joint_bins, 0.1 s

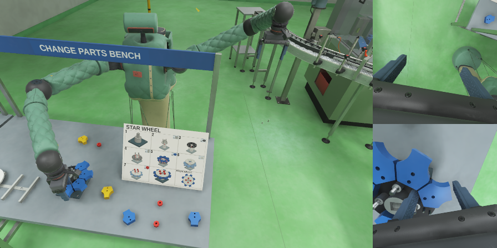R joints 96 27 -100 65 -82 85 -70, 995 -187 85, 0 0 -100, 96 29 0, 70. L joints 35 119 -11 98 119 -112 2, 419 738 514, 0 0 -100, 0 -100 0, 110. Torso joints 583. Base. Camera 1503 354 970, -75 -2 -66, -5 100 3

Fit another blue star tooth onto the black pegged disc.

129 128 129 128 128 129 128 163 128 128 128 128 128 128 128 255 128 128 128 128
